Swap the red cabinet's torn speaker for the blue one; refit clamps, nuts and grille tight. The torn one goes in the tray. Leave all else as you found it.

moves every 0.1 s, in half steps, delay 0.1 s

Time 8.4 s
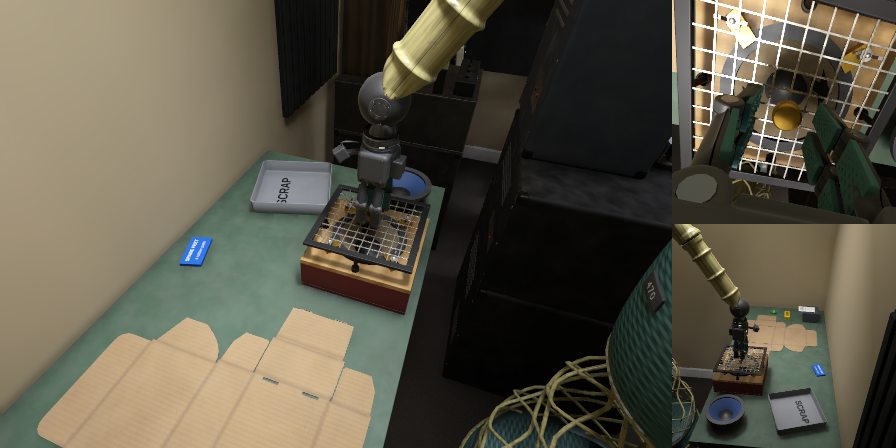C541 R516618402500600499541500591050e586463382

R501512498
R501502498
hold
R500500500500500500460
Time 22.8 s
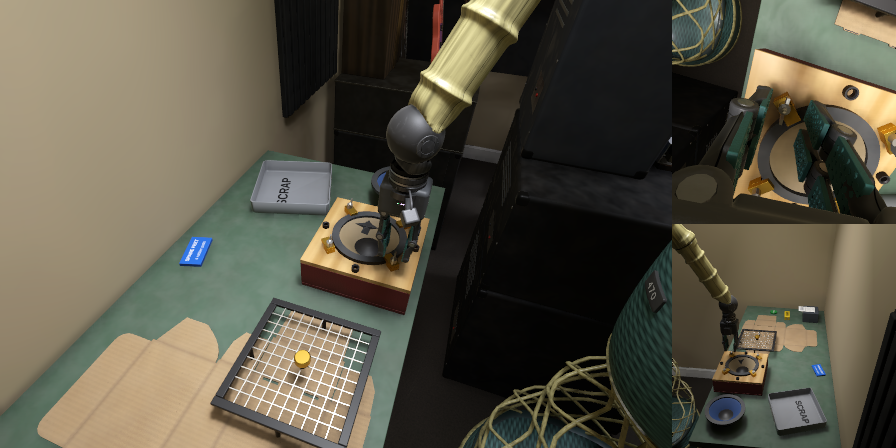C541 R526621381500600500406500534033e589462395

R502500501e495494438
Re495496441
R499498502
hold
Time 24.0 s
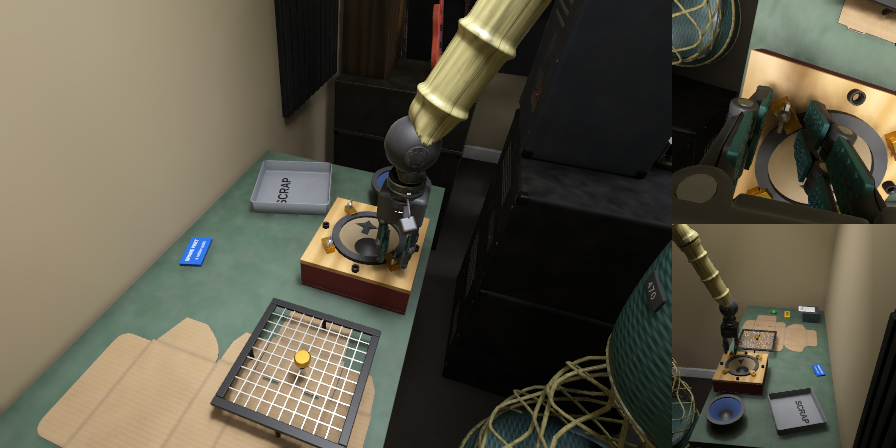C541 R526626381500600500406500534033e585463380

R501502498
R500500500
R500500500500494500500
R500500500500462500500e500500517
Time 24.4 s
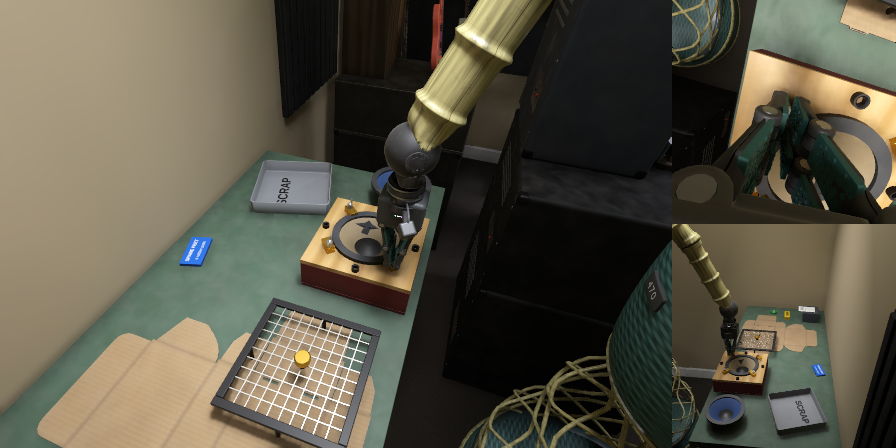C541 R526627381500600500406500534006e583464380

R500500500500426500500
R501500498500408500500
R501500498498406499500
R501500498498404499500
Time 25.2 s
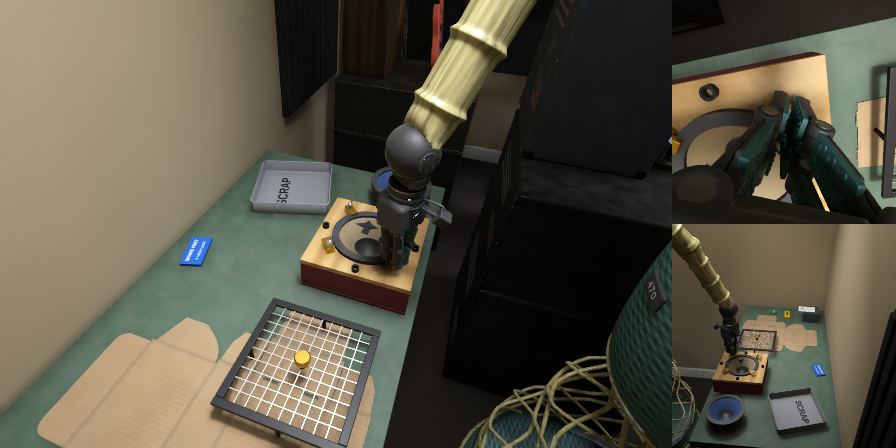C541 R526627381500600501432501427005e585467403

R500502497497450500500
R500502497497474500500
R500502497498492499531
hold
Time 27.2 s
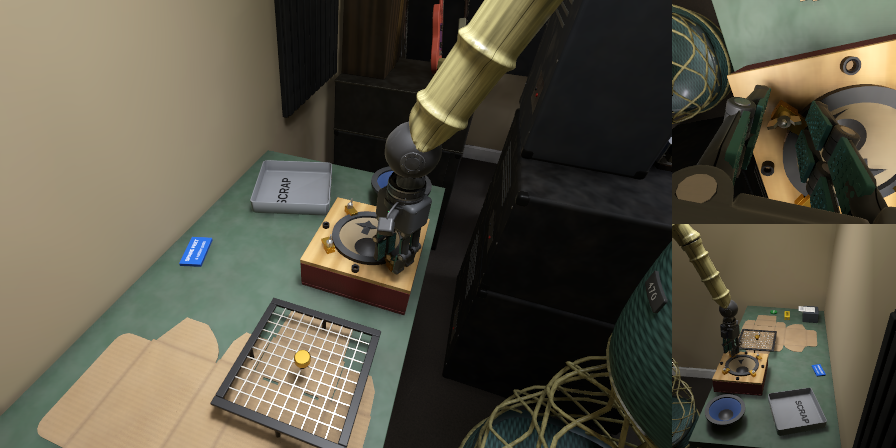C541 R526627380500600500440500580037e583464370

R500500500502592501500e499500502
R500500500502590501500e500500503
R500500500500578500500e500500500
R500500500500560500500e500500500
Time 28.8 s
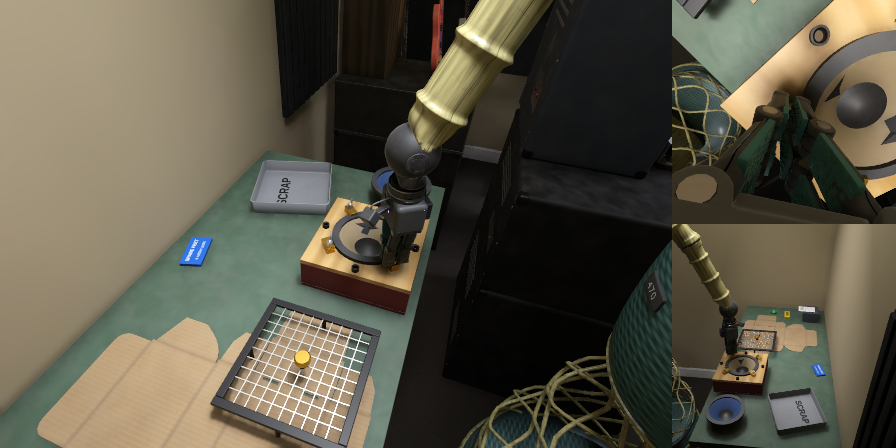C541 R526627381500600501469499595005e583464380

R500500497498402499500
R500500497498404499500
R500500497498402499500
R501500498497402498500
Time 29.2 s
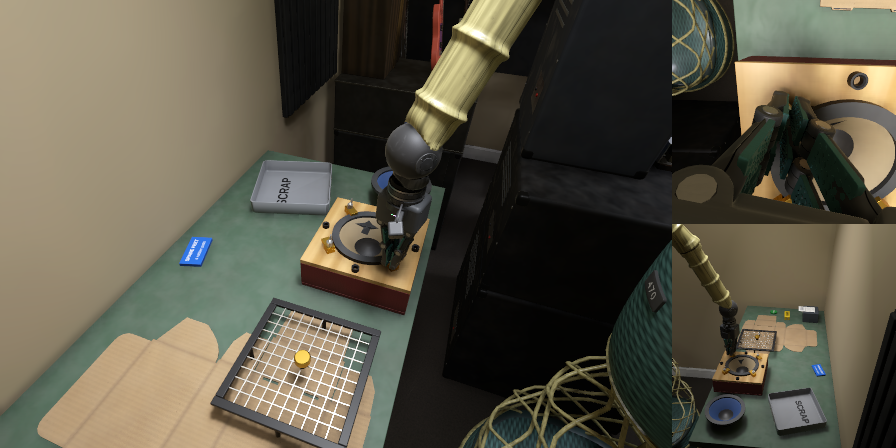C541 R526627381500600501413499550005e584466395

R501500498497404498500
R501502498497404498500
R500502497497416500500
R500502497497438500500
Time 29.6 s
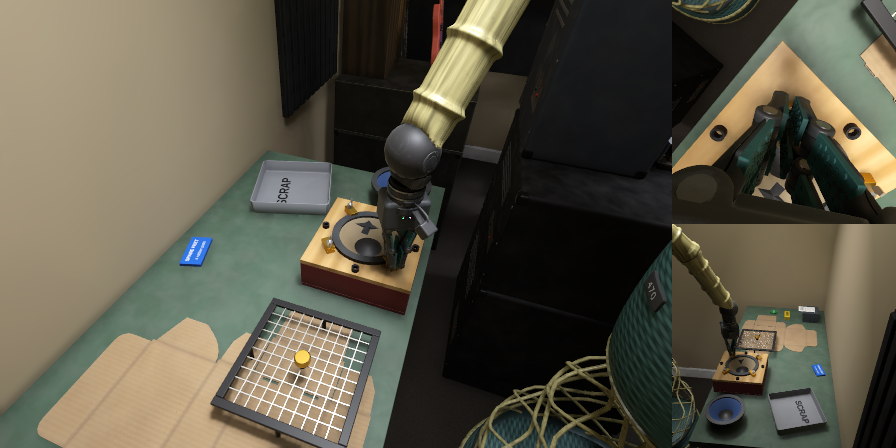C541 R526627381500600501402500480005e585470412

R500502497498462499525
R500502497498484499500
hold
hold
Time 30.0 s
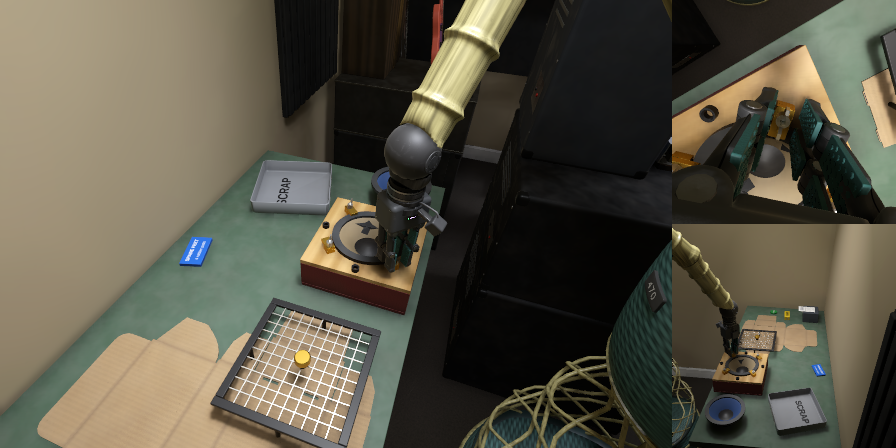C541 R526627381500600501410500457032e586473420

hold
hold
R500504500
R500512500
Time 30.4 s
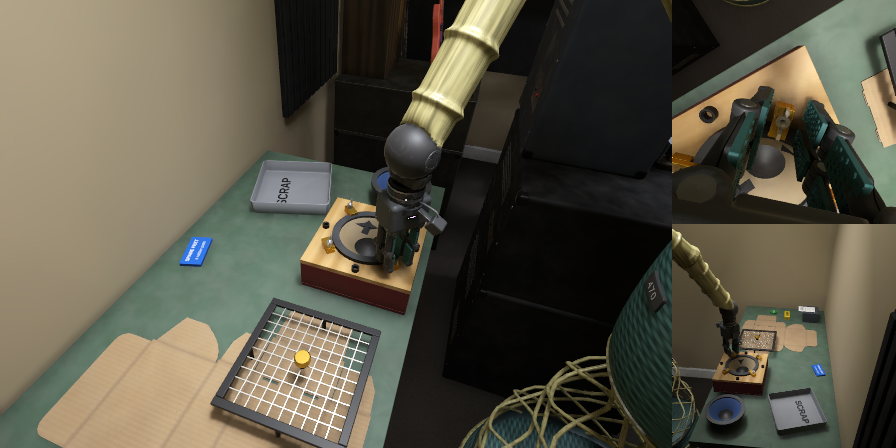C541 R526627381500600500409500458031e586474420

R500514500500514500500
R500508500500540500500
R501500498500568500488
R501498498500594500500
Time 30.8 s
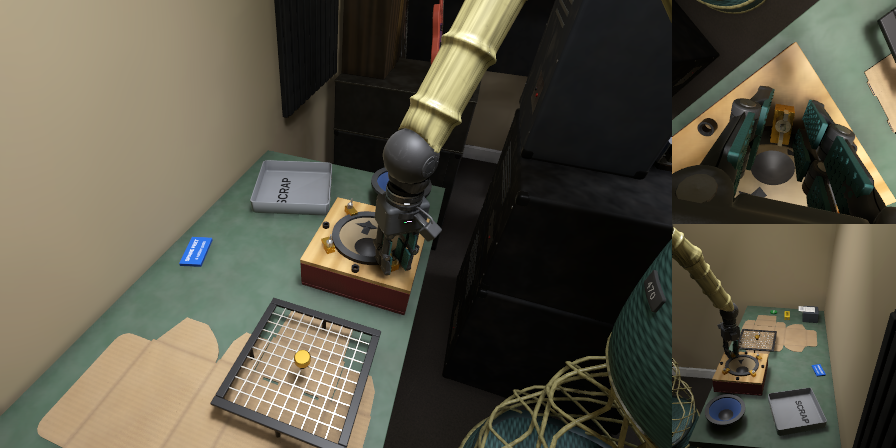C541 R526630381500600500403500477031e584473417

R500498500502606501500
R500500500502608501500
R500500500502610501500
R500500500500612500500
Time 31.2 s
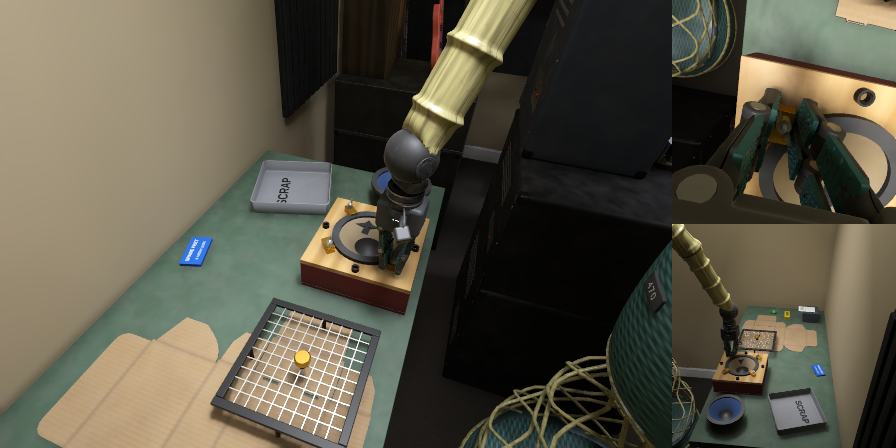C541 R526630381500600500421500561019e582467395

R500498500500594500500
R500498500501566498500
R500498500503538500500
R500498500502516501500
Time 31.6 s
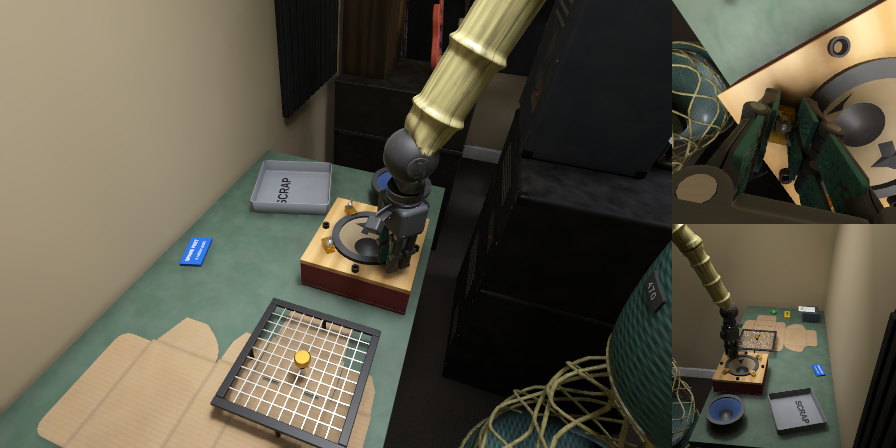C541 R526630381500600500461500592019e582466386

hold
hold
R501482498500500500514
R500464500
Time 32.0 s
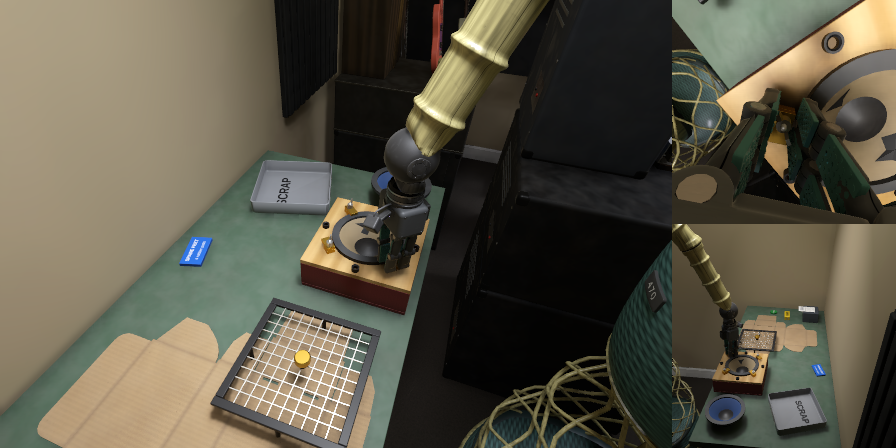C541 R526629381500600500464500593019e582466384

R499450504500506500500
R496450512500516500500
R488470524500534500500
R484490533500552500500
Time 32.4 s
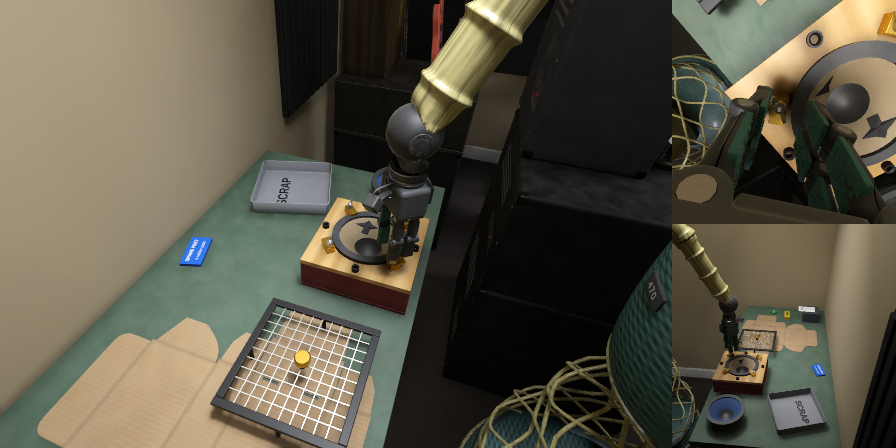C541 R525619382499600500473500596033e589461384

R481502538498558499500
R482504539500560500500
R482502539501560498500
R482500539503560500500
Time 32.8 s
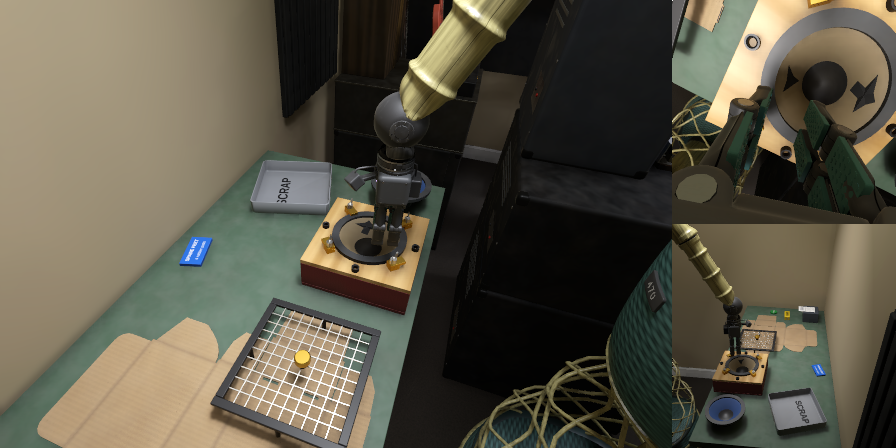C541 R521620391500600500516500599033e587461381

R480500539502560501500
R482502539502558501500
R484502540500558500500
R482502539500560500500
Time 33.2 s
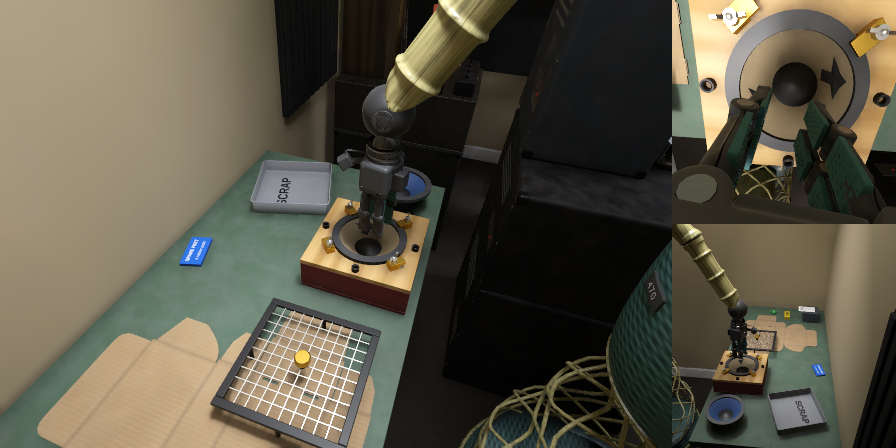C541 R517620399500600500557500582033e583464376

R481502538502560501500e481514489
R480500539502560501500e481514499
R478500548502572501500e482516512
R474502558500586500500e475522507
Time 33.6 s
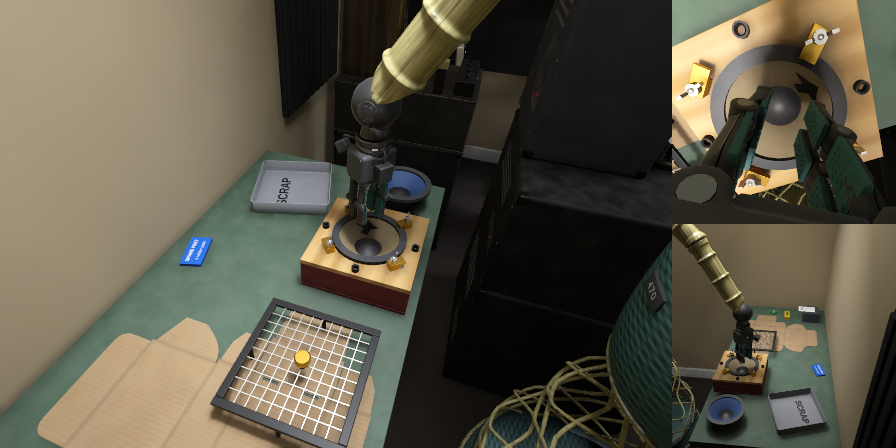C541 R513620408500600500588500547033e579467375

R473504559500590500500e473522510
R472502556502586501500e477518523
R478502548502572501500e481516516
R486502534502552501500e485514507
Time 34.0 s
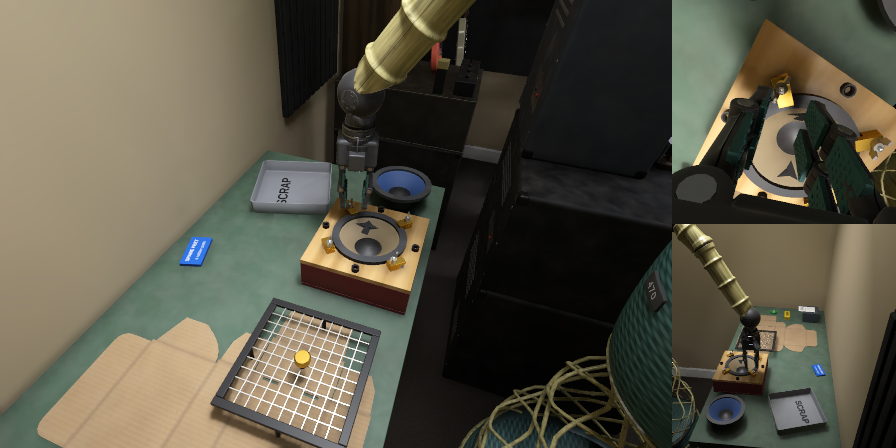C541 R507621422500600500598500479033e573472379

R492500519500530500500e494508505
R497498508500512500500e499502504
hold
hold
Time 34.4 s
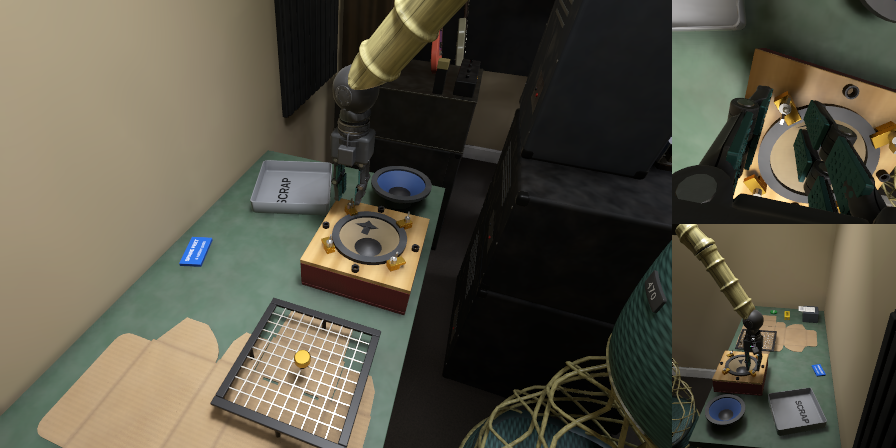C541 R506621424500600499594500465033e572473380

hold
R501516498
R501530498
R500534500
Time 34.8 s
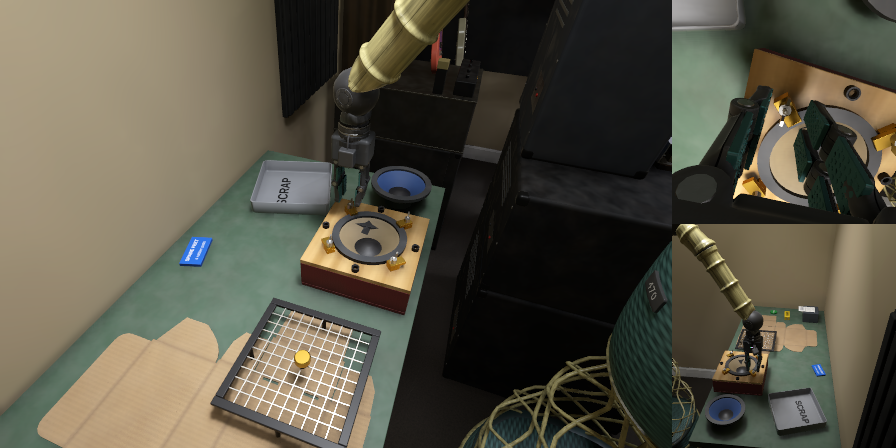C541 R506623424500600500594500466033e571474380

R500526500500502500467
hold
R503502500
R500500500
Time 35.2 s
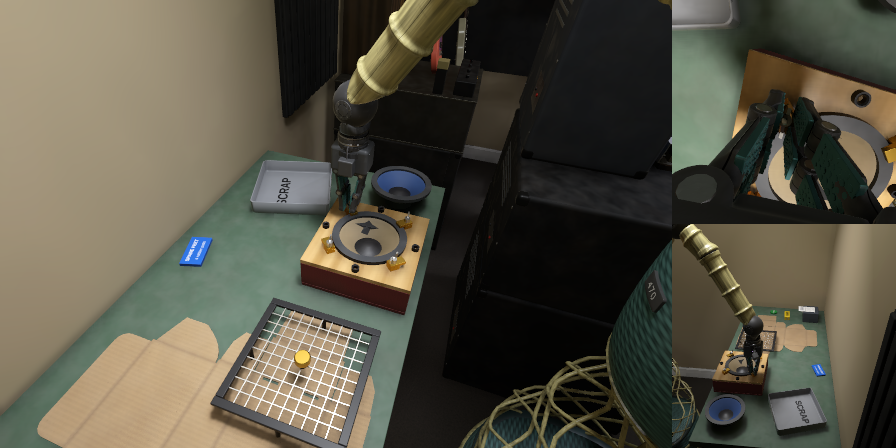C541 R506627424500600500594500465007e569477382

R498500499500492500500
R498500499500452500500
R500500500500410500500
R500500500500392500500
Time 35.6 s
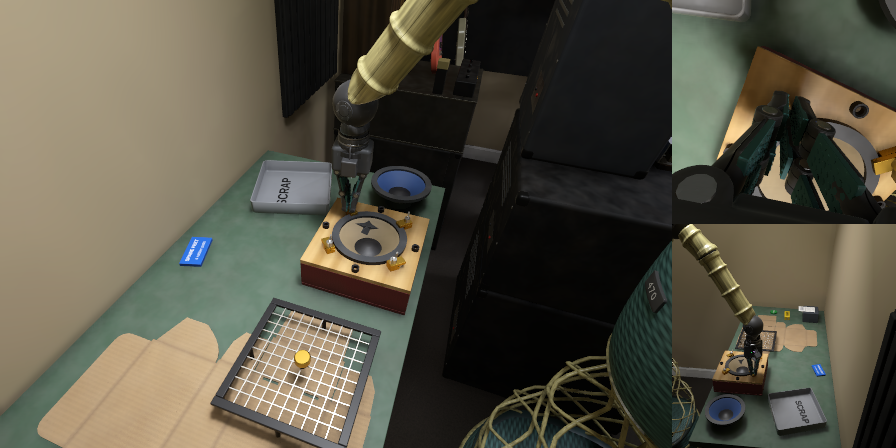C541 R506627424500600500599500488005e570476384

R501500498498388499500
R500502497498388499500e530498592
R500502497497388500500
R500502497496388499500
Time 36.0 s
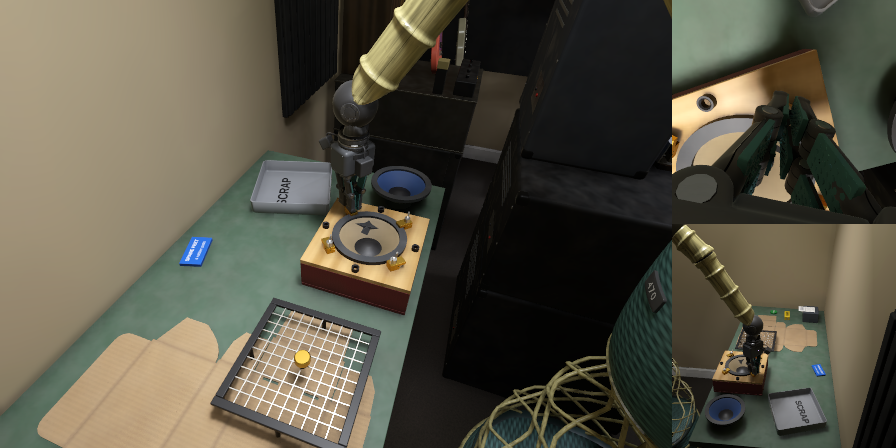C541 R506627424500600502576499565005e575474400

R500502497497388498500
R500502497497388498500
R500502497497388498500
R500502497496388499500
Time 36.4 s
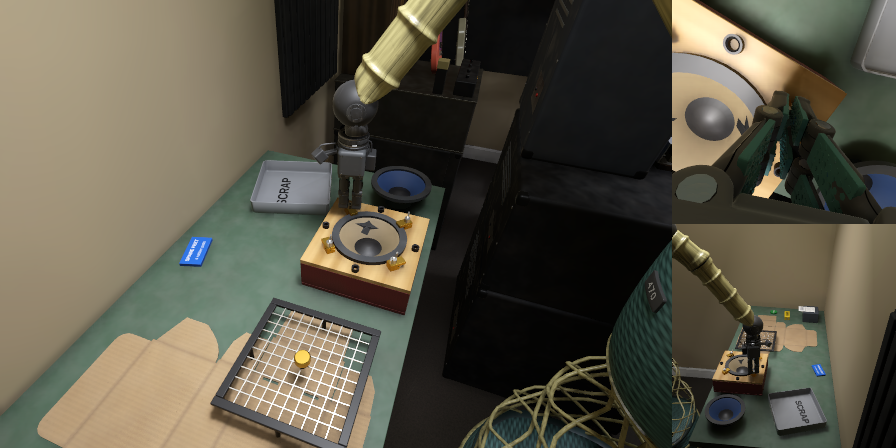C541 R506627425500600501502499600005e581476418

R500502497496388499500
R500502497497388500500
R500502497497388500500
R500504497498388499500
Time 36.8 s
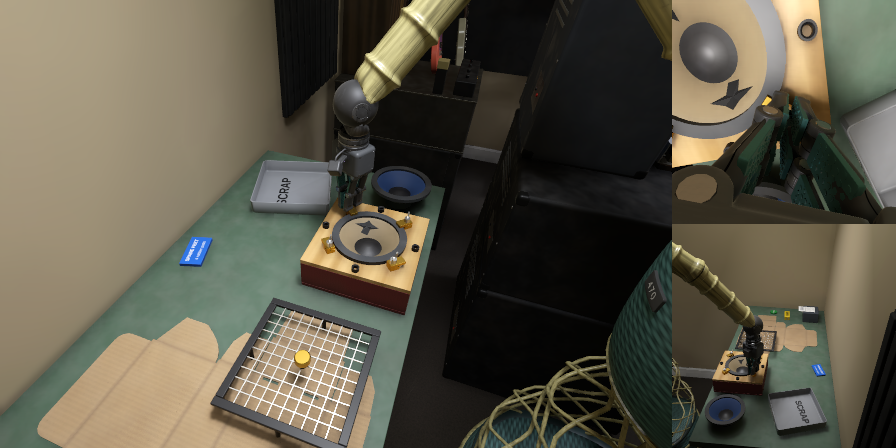C541 R506627425500600501420499560005e588484439

R500504497497388498500e526550582
R498504496497390498500
R498504496496392499500
R498504496497416500500
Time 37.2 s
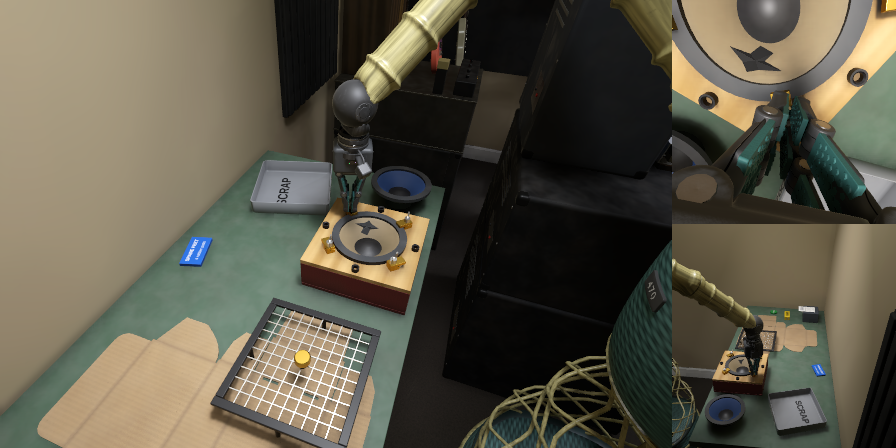C541 R506627425500600501402501482005e593493454

R500504497497448500525e512530535
R498504496497474500500
hold
R501500498
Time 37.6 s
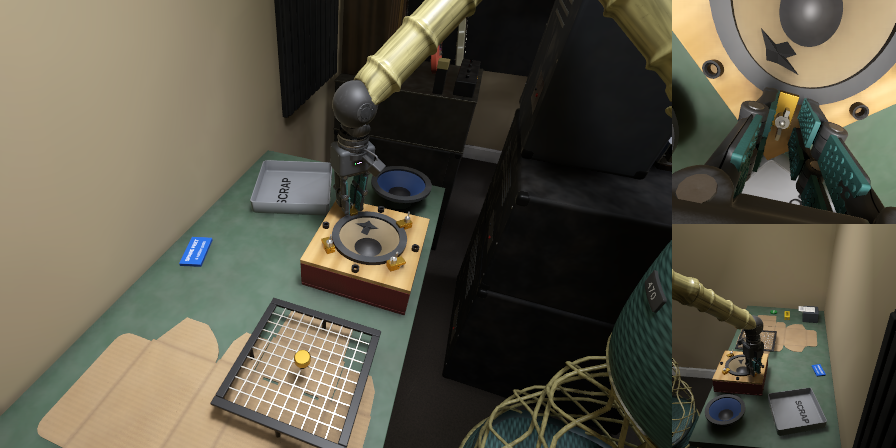C541 R506628424500600500409500458031e595497458

R501500498500500500500
R501508498
R500516500500504500500
R500512500500528500500
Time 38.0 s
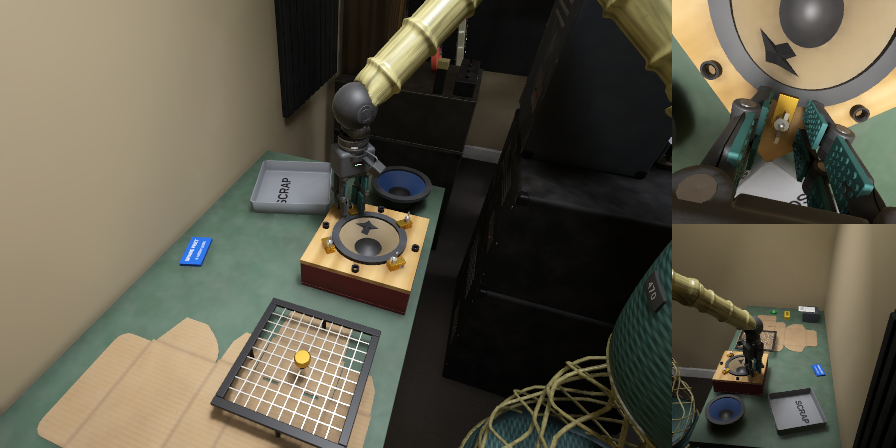C541 R506629424500600500409500459031e594497458

R501502498500554500488
R501500498502582501500e484468460
R500500500502602501500
R500500500500610500500
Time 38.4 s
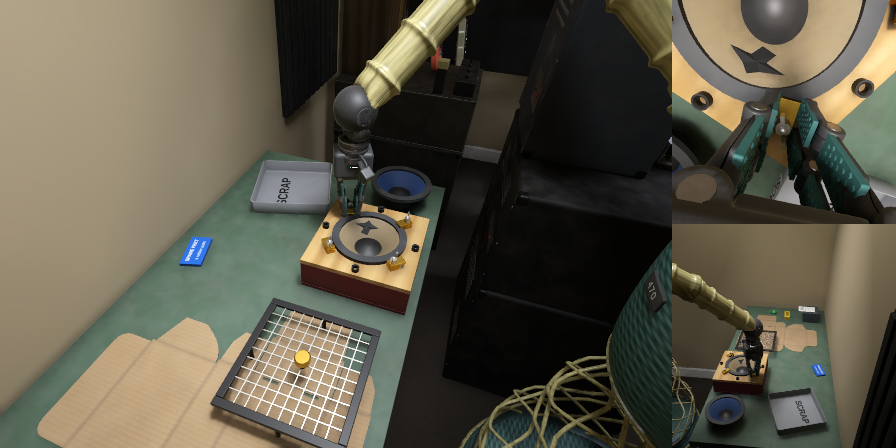C541 R506630424500600500401500515019e591491450

R500500500501610498500
R500498500501610498500
R500498500502606501500
R501498498502582501500e482474443
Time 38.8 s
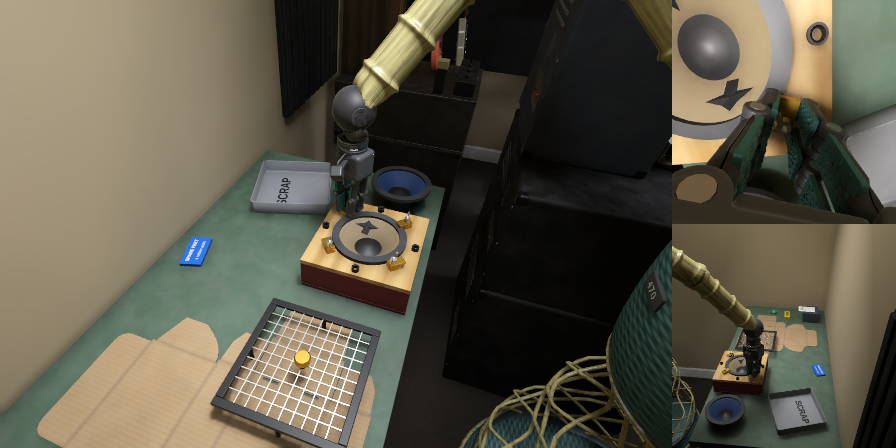C541 R506630425500600500443500582019e585483435

R501496498503552500514
R501482498501526498500
R501464498500510500500
R504452498500510500500
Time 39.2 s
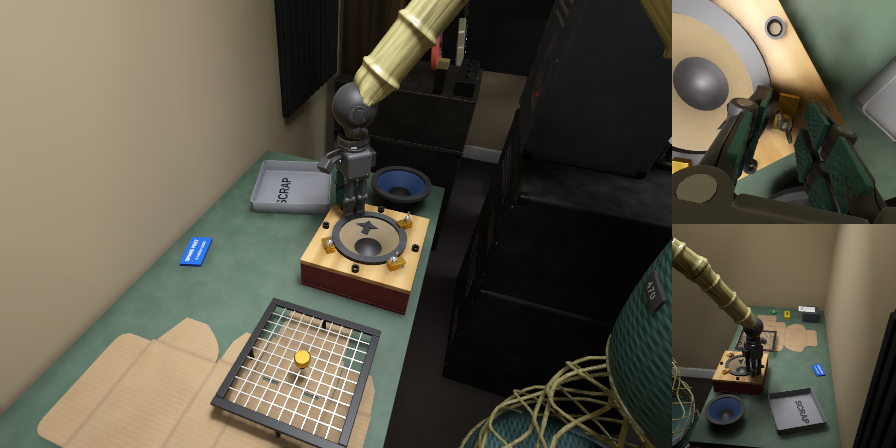C541 R506627424500600500465500594033e584480430

R512450496500522500500
R531468487500560500500
R548490480500598500500
R555502478502616501500
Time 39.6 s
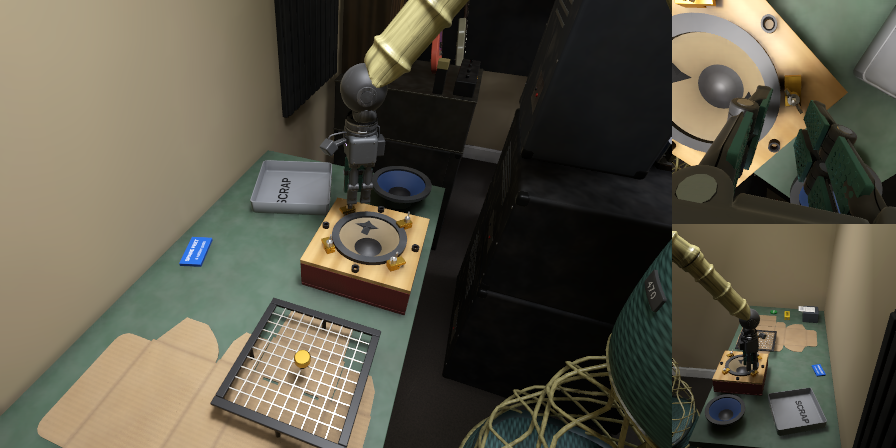C541 R512620422500600500508500600033e589470419

R557502479503618500500e494464401
R557502479501620498500e496470404
R557502479500618500500e496476404
R557502479500616500500
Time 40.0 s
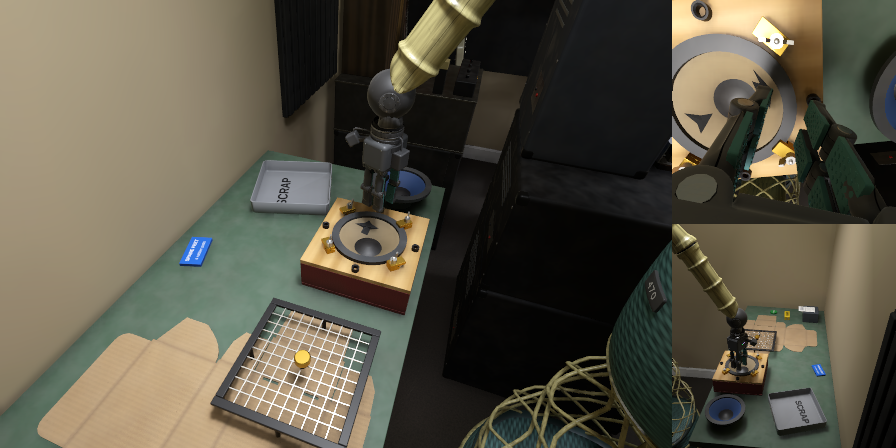C541 R523620418500600500576500565033e589464402

R557502479500614500500
R550502481500602500500
R540502484500586500500
R527500490500562500500
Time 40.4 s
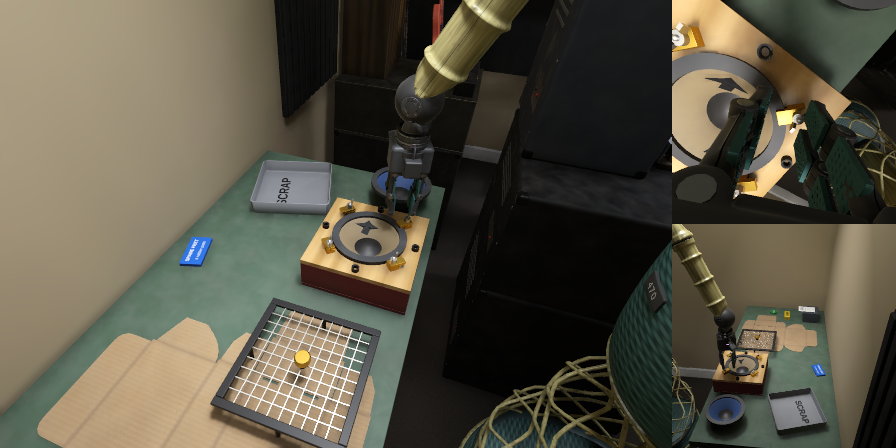C541 R534621414499600500600501491033e588461383

R520500492501540498500
R511500495501520498500
hold
hold
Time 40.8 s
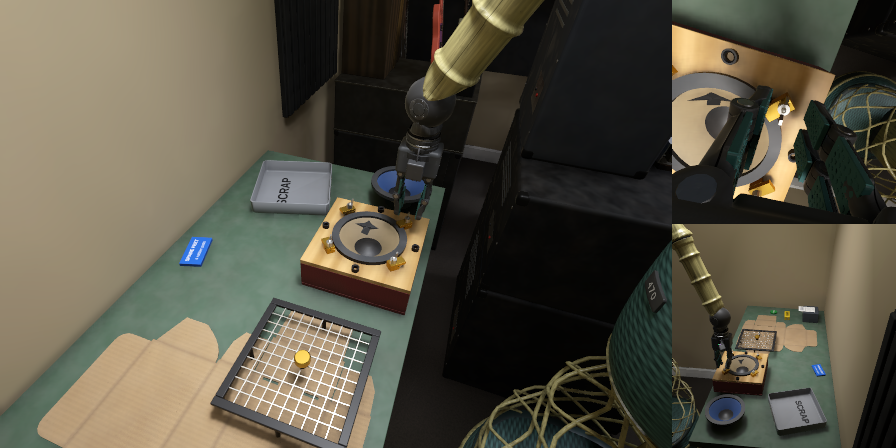C541 R538621412500600501594500465033e588461375

hold
R500516500
R500530500
R499532502
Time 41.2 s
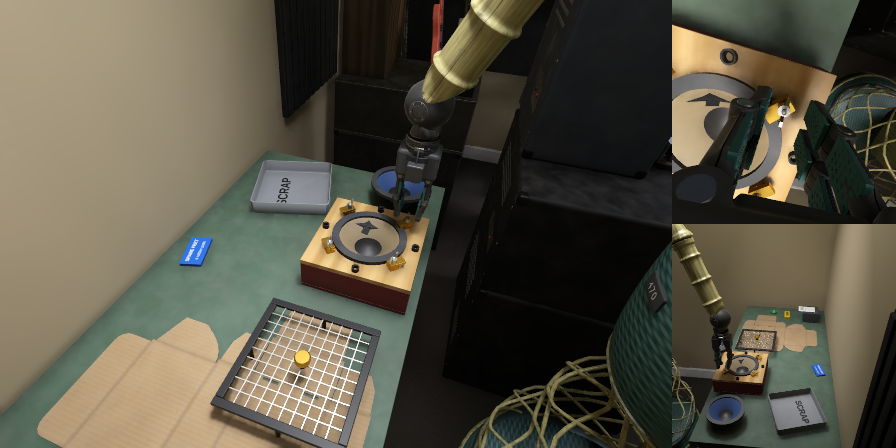C541 R538623412500600501594500465033e587461375

R499524502500500500467
R501512498
hold
hold
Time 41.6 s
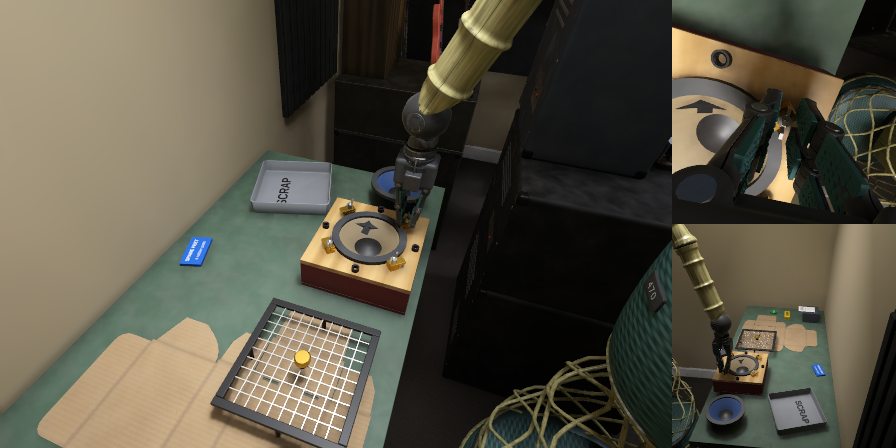C541 R538628413500600501594500465007e583464378

hold
hold
R498498499499494502500
R498498499499460502500
R498498499498422499500
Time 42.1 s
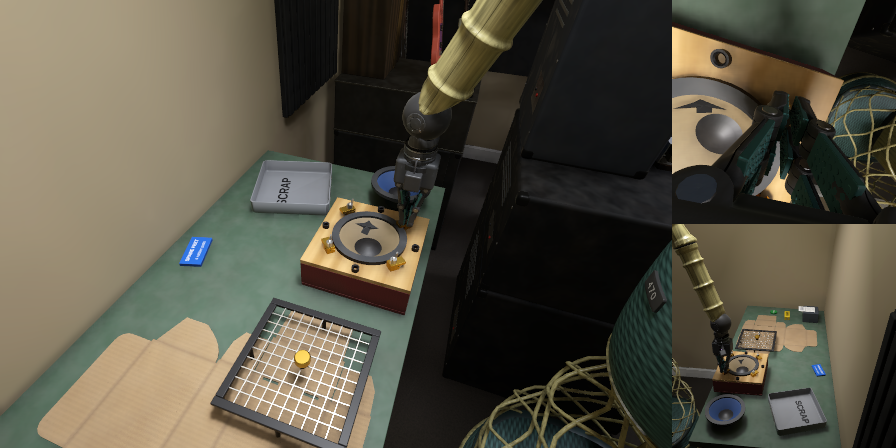C541 R538628413500600500595500470005e584464381

R498500499498404499500
R498500499497400500500
R498500499497400500500
R498500499497400500500
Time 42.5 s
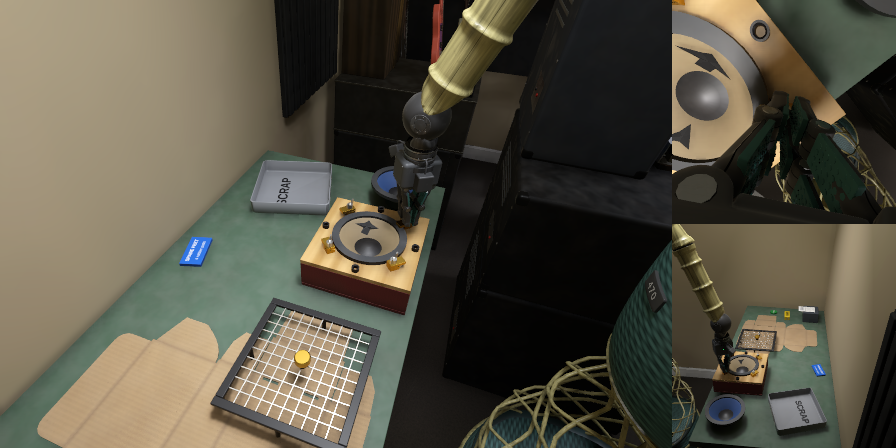C541 R538628413500600501596500529005e587463390

R498500499497400500500
R498500499497400500500e525504576
R498500499498402499500
R498500499498402499500
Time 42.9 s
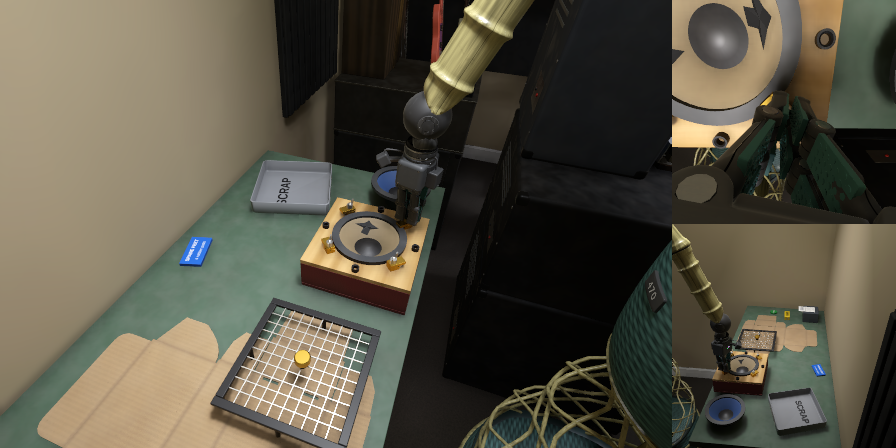C541 R538627413500600501551500586005e591463403

R498500499498400499500e527514583
R498500499497404500500
R498500499497424500500
R498500499497448500525
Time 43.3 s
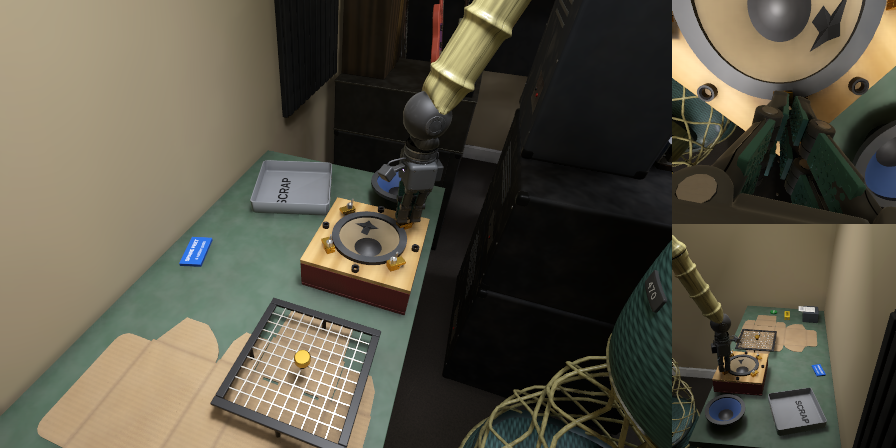C541 R538627413500600500475500597005e597466421

R498500499498472499500
hold
hold
R501502498
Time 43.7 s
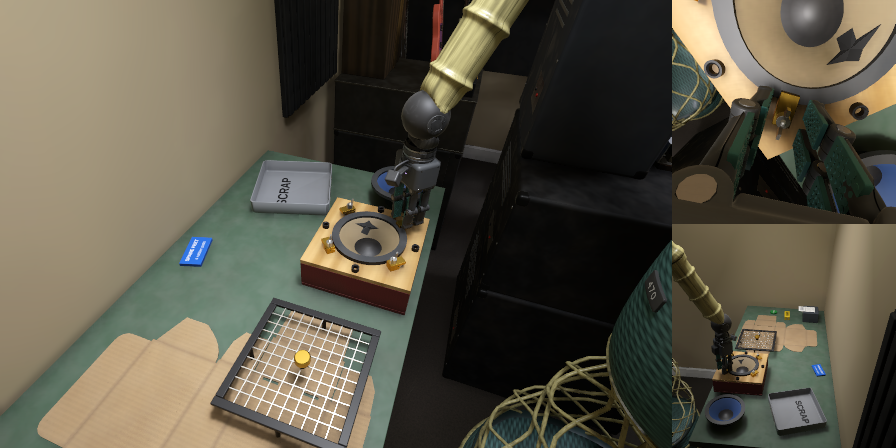C541 R537627413500600500458500591031e598467425

R501508498
R501516498500496500500
R500512497500474500500
R498504499500446500488
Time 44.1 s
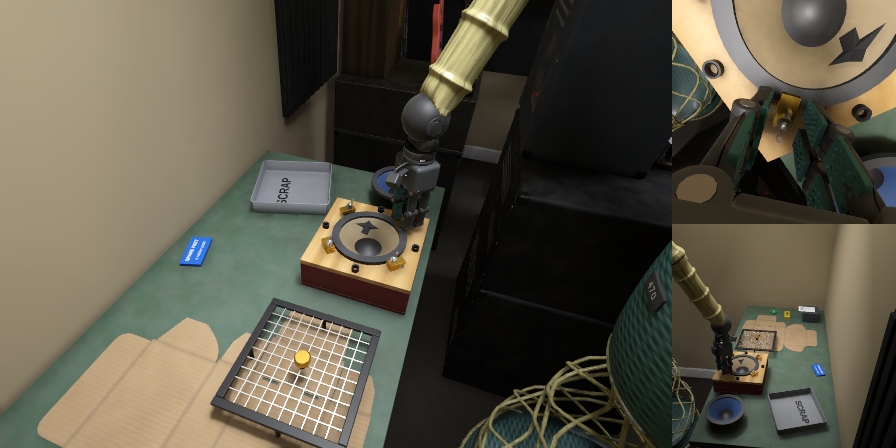C541 R538629413500600500457500590031e597468425

R500500500499418502500
R502500501499400502500
R500500500500390500500
R501500498500388500500
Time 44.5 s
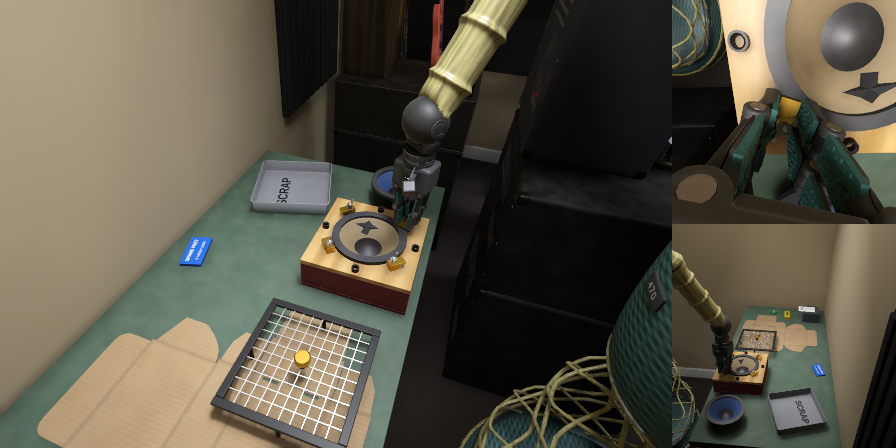C541 R538630413500600500416500554019e601473436

R500500497498390499500e530552585
R498500499498394499500
R497500500499420502500
R498498499499448502513
